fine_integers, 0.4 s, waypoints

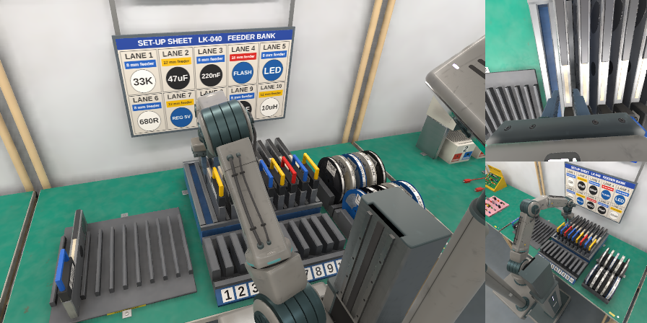R 57 -579 150, 0 0 -100, -100 5 0, 27. Base. Camera 283 298 827, -30 -76 -58, -94 35 3
5731,-57949,15005,21656,-22728,11,2688,0,0,0

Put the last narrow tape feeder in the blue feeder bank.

11976,-56135,20143,21658,-22744,-4,3588,0,0,-1
